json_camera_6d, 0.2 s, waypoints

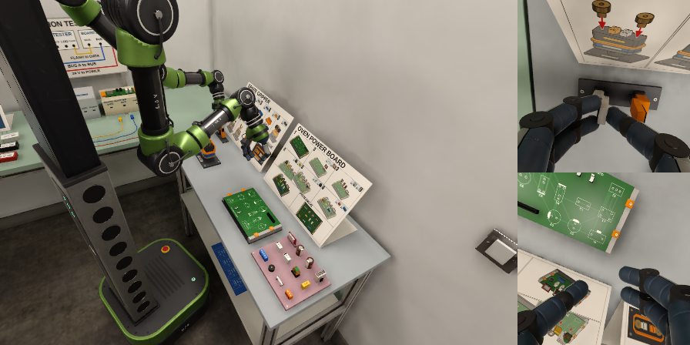R -13 -56 1082, -7 76 64, -85 -38 36, 31, tips 0 -24 145, 12 24 146, -12 24 147. L -210 -262 1492, -10 72 68, 49 63 -60, 4, tips 0 10 145, 12 -11 147, -12 -11 146. Base. Camera 847, 7 -76 -64
{"right": {"position": [-0.013, -0.056, 1.082], "rotation": [-0.522, 0.521, -0.675, -0.850, -0.381, 0.363], "gripper": 0.031, "thumb": [0.000, -0.024, 0.145], "index": [0.012, 0.024, 0.146], "middle": [-0.012, 0.024, 0.147]}, "left": {"position": [-0.210, -0.262, 1.492], "rotation": [0.869, -0.273, 0.413, 0.485, 0.635, -0.601], "gripper": 0.004, "thumb": [0.000, 0.010, 0.145], "index": [0.012, -0.011, 0.147], "middle": [-0.012, -0.011, 0.146]}, "base": [0.000, 0.000, 0.000]}

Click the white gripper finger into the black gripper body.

{"right": {"position": [-0.012, -0.056, 1.082], "rotation": [-0.514, 0.525, -0.679, -0.855, -0.377, 0.356], "gripper": 0.031, "thumb": [0.000, -0.024, 0.145], "index": [0.012, 0.023, 0.146], "middle": [-0.012, 0.024, 0.147]}, "left": {"position": [-0.209, -0.286, 1.470], "rotation": [0.867, -0.277, 0.415, 0.489, 0.632, -0.601], "gripper": 0.000, "thumb": [0.000, 0.001, 0.142], "index": [0.012, -0.004, 0.144], "middle": [-0.012, -0.005, 0.144]}, "base": [0.000, 0.001, 0.000]}
